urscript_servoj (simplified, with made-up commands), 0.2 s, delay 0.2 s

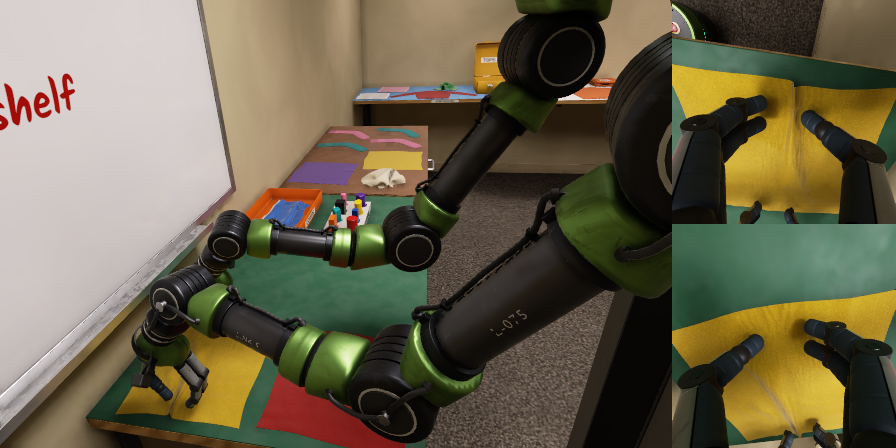R joints -12 27 74 -10 -64 -164, 682 -109 26, -4 0 -100, -100 4 4, 39, tips 0 -29 145, 12 27 147, -12 27 147. L joints -15 27 74 -12 -65 -160, 675 80 26, -3 0 -100, 100 5 -3, 33, tips 0 25 145, 12 -24 147, -12 -24 146. Torso joints 599. Base. Camera 264 516 614, 21 -87 -46, -98 -20 -6
right: servoj([-0.2100, 0.4746, 1.2888, -0.1693, -1.1178, -2.8654])
right: rq_move(177)
right: set_thumb([0.000, -0.029, 0.145])
right: set_index([0.012, 0.027, 0.147])
right: set_middle([-0.012, 0.027, 0.147])
left: servoj([-0.2662, 0.4702, 1.2943, -0.2158, -1.1260, -2.8002])
left: rq_move(189)
left: set_thumb([0.000, 0.025, 0.145])
left: set_index([0.012, -0.024, 0.147])
left: set_middle([-0.012, -0.024, 0.146])
set_torso([0.599])
set_base([0.000, 0.000, 0.0000])

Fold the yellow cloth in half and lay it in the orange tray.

right: rq_move(172)
right: set_thumb([0.000, -0.029, 0.146])
right: set_index([0.012, 0.028, 0.147])
right: set_middle([-0.012, 0.029, 0.147])
left: servoj([-0.2672, 0.4657, 1.2986, -0.2163, -1.1261, -2.7990])
left: rq_move(194)
left: set_thumb([0.000, 0.023, 0.144])
left: set_index([0.012, -0.022, 0.146])
left: set_middle([-0.012, -0.023, 0.145])
